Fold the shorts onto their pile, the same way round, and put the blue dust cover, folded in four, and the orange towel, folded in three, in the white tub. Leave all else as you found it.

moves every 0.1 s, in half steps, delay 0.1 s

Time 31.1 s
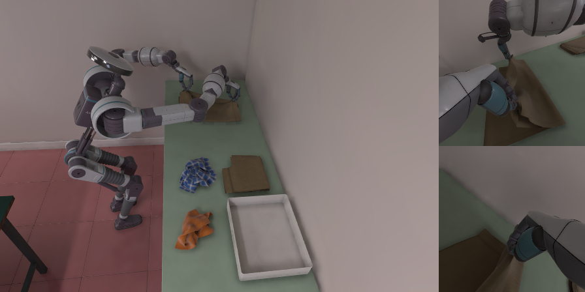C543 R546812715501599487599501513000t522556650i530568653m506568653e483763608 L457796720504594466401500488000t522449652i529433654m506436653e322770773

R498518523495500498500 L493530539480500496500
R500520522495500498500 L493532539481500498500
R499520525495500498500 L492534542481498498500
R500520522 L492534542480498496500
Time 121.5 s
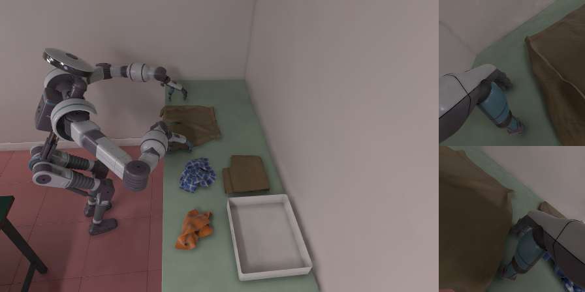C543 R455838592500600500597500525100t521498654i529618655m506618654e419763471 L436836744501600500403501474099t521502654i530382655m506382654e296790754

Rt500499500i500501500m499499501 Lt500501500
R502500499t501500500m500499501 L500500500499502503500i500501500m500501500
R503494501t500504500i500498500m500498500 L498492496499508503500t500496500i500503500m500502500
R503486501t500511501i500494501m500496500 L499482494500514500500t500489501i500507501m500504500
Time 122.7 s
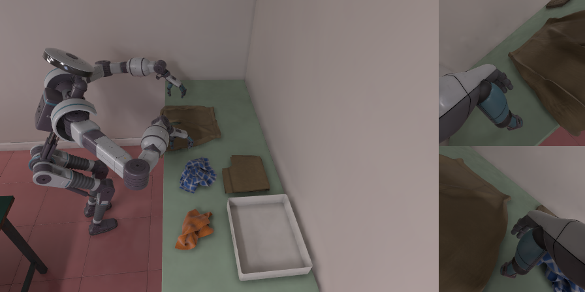C543 R458827593500600500597500525087t522505653i529614655m506612654e420760472 L435825739500600501401500511077t521490654i530393655m506391655e297785755

R511480508t500504500i500499500m500499500 L495494482498530501500t500499500i500502500m500501500
R513480509t500501500m500498500 L495496482500530500500t500501500i500501500m500501500
R515480508t500502500i500496500m500497500 L495496482500528500500t500499500i500502500m500503500
R515482508i500496500 L496496479498528501500m500501500
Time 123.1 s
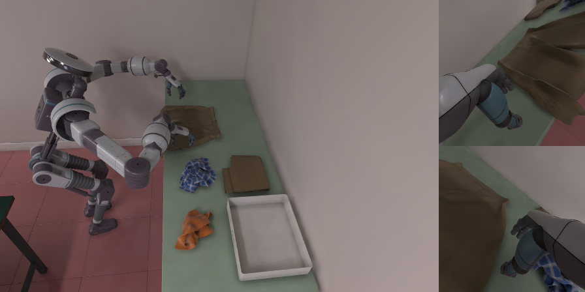C543 R460823595500600500597500525084t522507654i530612655m506610654e421759473 L434823735500600501406500533074t521489654i530395655m506393655e298784755

R516482510t500502500i500499500m500499500 L495496478498530501500t500490500i500506500m500503500
R518484513t500509500i500496500m500497500e512486514 L495498478500530500500t500499500i500503500m500503500
R519484515t499502500i500498500m500498500e513488516 L496498479500530500500t500498500i500502500m500504500
R521484514i500499500 L498498479500530500500t500500499i500501500m500501500
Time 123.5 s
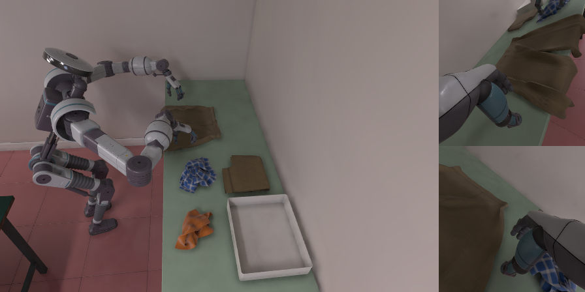C543 R464819597499600500597501525078t522510654i530609655m506608655e423757475 L433822731500600501415500553066t521484654i530399655m506397655e301785754

R521486514t500505500i500495500m500496500 L497496477498530501500t500492499i500505499m500502499
R523488515t500501500i500497500m500498500 L498498474499528503500t500499500i500503500m500503500e524498495
R524490517t500503500m500498500 L499498476501528502500t500499500i500501500m500501500e524496495
R524492517t500499500i500499500m500499500 L499498476500530500500t500494500i500504500m500503500e526500494
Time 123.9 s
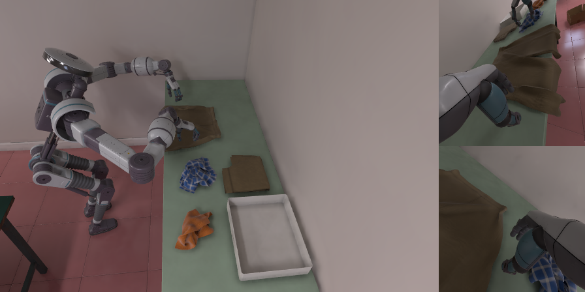C543 R468816600499600500597501525070t522514654i530604655m506604655e426756479 L432822726500600500429500571059t521481653i530403654m506400654e306786753

R527494518t500499500i501500500 L499502476500530500500t500499500i500502500m500502500
R528494520 L500500478500528500500t500498500i500502500m500505500
R530496521t500504500i500498500m500499500 L502498477498528501500t500498500i500502500m500501500
R534498523t500501500m500498500 L504504473499528503500t500492499i500505499m500502499
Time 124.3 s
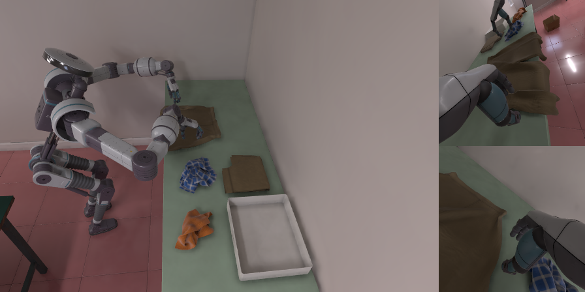C543 R474814604499600500597501525070t521513654i530604655m506604655e428756483 L432822720500600501447499585055t521479653i530405654m506403654e311786751

R540500527i500499500m500499500e518500531 L505510470501528502500t500499500i500501500m500502500
R549500531t500507499i500495499m500496499e521496537 L504516469500526500500t500499500i500501500m500501500
R554500536t500501500i500498500m500498500e522498540 L504522469500524500500t500497500i500503500m500502500
R556500539t500503500i500496500m500495500e523504546 L504528471500526500500t500501500i500501500m500502500
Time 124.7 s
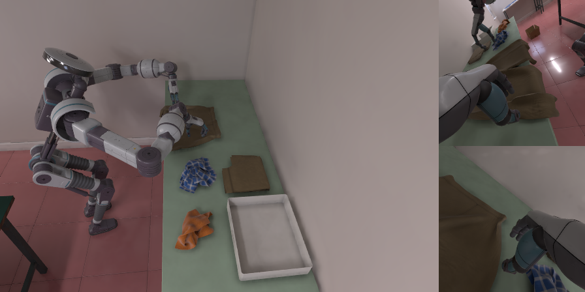C543 R483814610499600500597501525064t522516653i530601655m506601654e432756490 L433823714500600501466499594049t521475653i529408654m506405654e318787748

R558500540t500502500i500498500m500499500e522500545 L503526479500526500500t500499500m500501500
R556500539t500509499i500494500m500498500 L503526487500520500500t500502500m500502500
R553500538502504499500t500501500i500498500m500498500 L500528496501512502500
R547498537t500501500i500499500m500498500 L499524498500506500500
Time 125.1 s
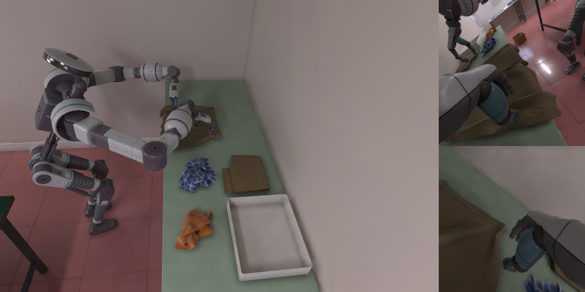C543 R495814618499600500597501525056t522521653i530596654m506598654e438756500 L433829709500600501483499599046t521475653i529409654m506407654e324790745

R542500535501504497500t500505500i500496500m500497500 L500524500500504500500
R534500528501504497500t500499500i500499500 L500520500500504500500
R526500521499504498500t500502500i500498500e509496527 L500516500
R515500512t500497500i500502500e505490515 L500510500
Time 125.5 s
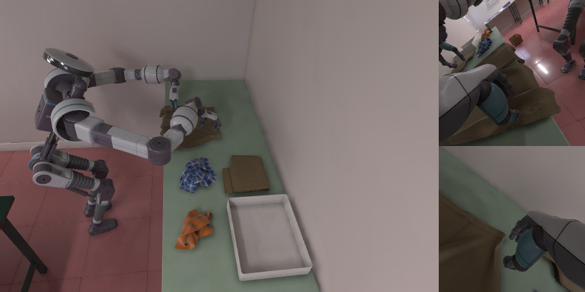C543 R505814625499600500598501522049t522525653i530593654m506595654e441758510 L433834709500600501487499599047t521476653i529409654m506408654e325792744

Re503498510
R500500500i500501500
hold
hold
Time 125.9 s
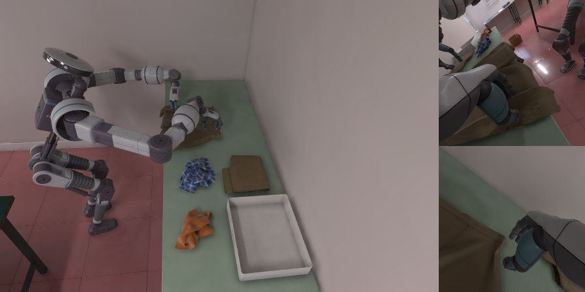C543 R506814627500600500598501521052t521522653i530594655m506594654e442757512 L433835709500600501487499599047t521476653i529409654m506408654e325792744

hold
L498500501t500499500i500501500m500501500
L499500503t500497500
L499500503t501488498i500507499m500503499
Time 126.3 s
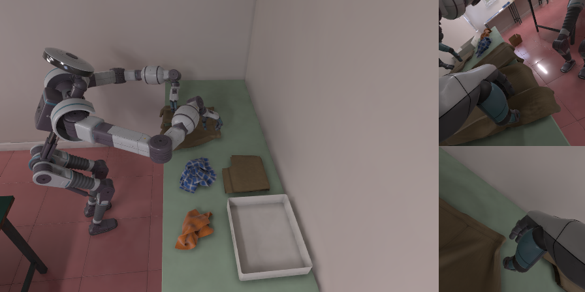C543 R507814627500600500598500521052t521522653i530594655m506594654e442757512 L433836709500600501487499599046t521475653i529409654m506409654e324792744

L499500503t502479496i500513498m500506499
Lt502478495i500514497m500508498
L499500503t501484496i500511498m500508499
Lt500490497i500508498m500507499
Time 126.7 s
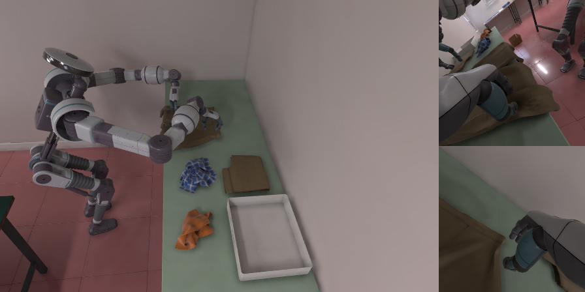C543 R507814627500600500598500521052t521522653i530594655m506594654e442757512 L433836710500600501487499599013t523453649i529423652m506416652e324792744

L501500502t500494499i500506499m500506500
L501500502t500495499i500505499m500505499
L499500503t500494499i500506499m500505500
L499500503t500493499i500507499m500504500
